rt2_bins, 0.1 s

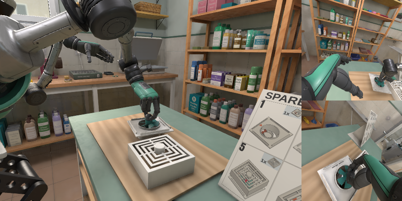R 482 -312 98, 1 0 -100, -4 -100 0, 16, tips 15 30 124, 23 58 125, 7 62 124, -10 42 56, -22 42 51. L 491 7 299, -2 -78 -63, -99 11 -11, 96, tips 15 12 123, 21 -106 124, 4 -106 125, -13 -107 122, -28 -104 102. Camera 18 -710 338, 73 62 -28, 65 -76 1

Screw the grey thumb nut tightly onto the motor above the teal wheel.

0 128 128 128 128 129 102 253 128 128 128 128 128 128 128 128 128 128 128 128 128 128 128 128 128 128 128 128 128 0 128 128 128 128 128 128 128 128 128 128 128 128 128 128 128
